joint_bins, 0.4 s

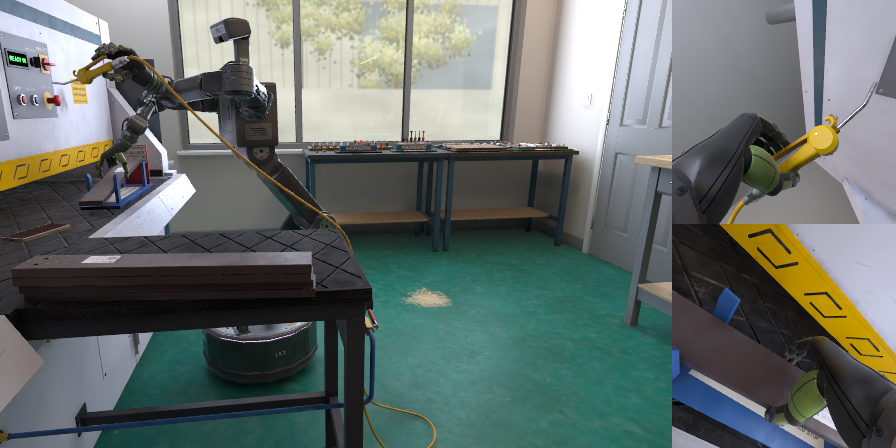R joints 95 36 -111 108 49 -77 100, 518 -161 94, -1 -5 -100, 95 -32 0, 71, tips 13 3 124, 23 89 125, 7 89 126, -10 43 56, -22 42 51. L joints 114 64 -112 129 -20 -92 68, 526 344 469, 73 68 -9, -34 24 -91, 33, tips 15 -19 125, 20 -67 126, 4 -68 125, -13 -67 122, -27 -64 109. Torso joints 394. Base. Camera 564 1789 359, -46 -85 -26, -88 47 0

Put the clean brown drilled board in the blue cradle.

112 123 116 118 109 141 140 150 128 128 128 128 128 128 128 128 128 128 128 128 128 128 128 130 128 129 128 131 129 126 48 128 128 128 128 128 128 128 128 128 128 128 128 128 128 128 124 128 128 128
